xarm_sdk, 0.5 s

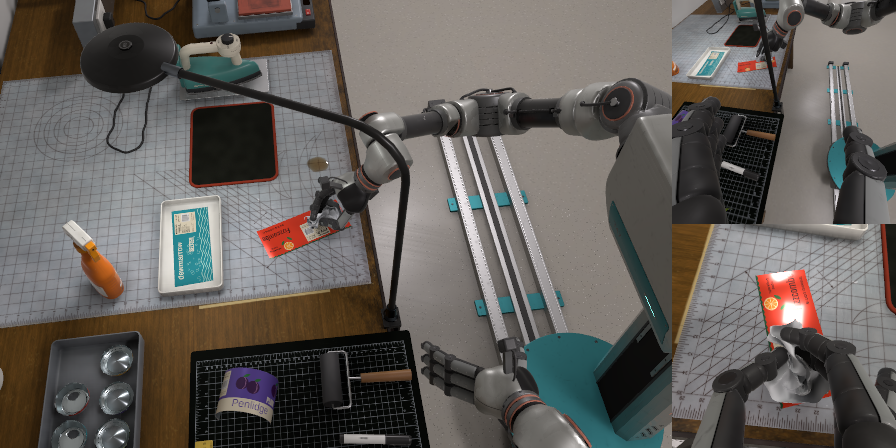R 658 -318 53, 62 3 -79, 17 -98 10, 2, tips 0 -4 141, 23 6 145, 0 16 144, -23 104 128. L 461 135 294, 17 -81 -56, -99 -12 -12, 126, tips 0 76 145, 23 -74 147, 0 -74 147, -23 -74 147. Camera 708 529 1281, -5 -56 -83, -99 12 -2
right.set_servo_cartesian([657.6, -318.1, 53.1, 172.5, -37.5, 14.7])
right.set_gripper_position(16)
right.move_thumb(0.0, -4.0, 141.4)
right.move_index(23.0, 5.6, 144.7)
right.move_middle(0.0, 16.0, 143.9)
right.move_ring(-23.0, 103.9, 127.9)
left.set_servo_cartesian([461.1, 135.2, 294.5, -167.4, -55.3, -93.5])
left.set_gripper_position(850)
left.move_thumb(0.0, 75.8, 144.9)
left.move_index(23.0, -74.1, 146.5)
left.move_middle(0.0, -74.1, 146.5)
left.move_ring(-23.0, -74.1, 146.5)

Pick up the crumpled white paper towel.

right.set_servo_cartesian([664.6, -420.4, 76.5, 173.2, -38.3, -0.2])
right.set_gripper_position(0)
right.move_thumb(0.0, 1.8, 138.6)
right.move_index(23.0, 4.1, 143.6)
right.move_middle(0.0, 0.7, 137.1)
right.move_ring(-23.0, 103.9, 128.0)
left.set_servo_cartesian([461.1, 135.3, 294.5, -167.4, -55.3, -93.5])
